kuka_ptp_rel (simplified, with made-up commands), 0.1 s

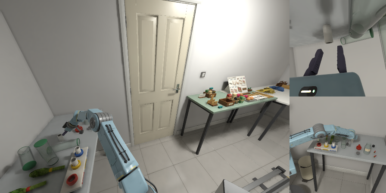R joints 21 64 25 55 13 53 -95, 819 -20 953, 46 57 -68, -78 63 0, 40. Torso joints 522. Base. Camera -10 107 1541, 49 -76 -43, -84 -54 0

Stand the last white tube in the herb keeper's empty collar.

PTP_REL {A1 -0.33, A2 1.03, A3 0.00, A4 -1.85, A5 -0.28, A6 0.91, A7 -0.14}
